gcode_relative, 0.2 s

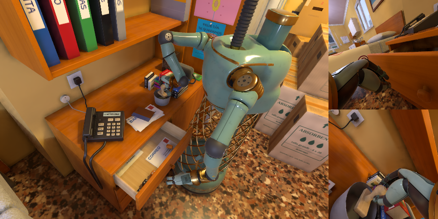R 288 -207 282, 7 -39 -92, 48 -79 37, 24, tips 13 19 105, 18 56 106, 3 56 105. L 315 261 87, 41 -41 -82, -90 -32 -29, 5, tips 13 -30 105, 18 -48 106, 4 -49 106. Camera 457 605 874, -17 -71 -68, -98 16 7

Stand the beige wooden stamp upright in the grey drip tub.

T1 G91 G1 X-0.3 Y-0.6 Z-23.6 A0.0 B0.0 C0.0 S8.9
T1 M100 (thumb) 0.2 4.3 -2.2
T1 M100 (index) 0.2 -1.5 -0.7
T1 M100 (middle) 0.7 -1.3 -0.2
T2 G91 G1 X0.0 Y0.0 Z0.0 A0.0 B0.0 C0.0 S5.1
